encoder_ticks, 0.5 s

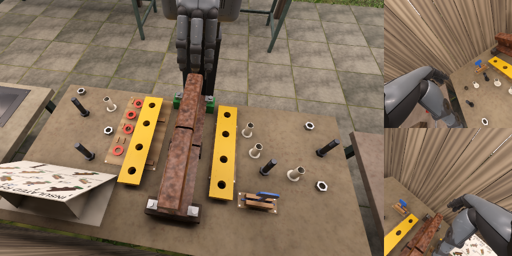R joints 100 49 -57 97 -105 98 -113, 506 18 549, 0 0 -100, 100 0 0, 96, tips 17 -13 122, 29 106 123, 6 107 125, -18 107 121. L joints -32 68 75 127 94 -97 10, 335 506 523, 0 0 -100, -100 0 0, 96, tips 17 13 122, 29 -106 123, 6 -107 125, -18 -107 121. Torso joints 773. Base. Camera 844 20 795, -51 -4 -86, -7 100 0
3186,2605,1405,3155,857,3161,763,96,17,-13,122,29,106,123,6,107,125,-18,107,121,1679,2819,2898,3489,3117,940,2167,96,17,13,122,29,-106,123,6,-107,125,-18,-107,121,773,0,0,2048

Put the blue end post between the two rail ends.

3188,2600,1403,3152,856,3162,765,96,17,-13,122,29,106,124,6,107,125,-18,107,121,1679,2815,2902,3488,3117,938,2164,96,17,13,122,29,-106,123,6,-107,125,-18,-107,121,773,0,0,1995
